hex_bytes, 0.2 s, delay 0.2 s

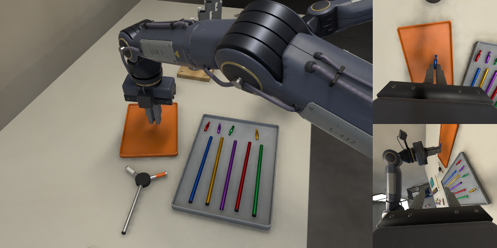R 158 415 646, -77 31 -56, 28 95 14, 50. L -89 524 613, 3 99 10, 98 -1 -19, 6. Camera 572, -1 66 75, 100 2 0

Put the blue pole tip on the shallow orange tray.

8008008008008008008AE7F47F78638017F3808FFF
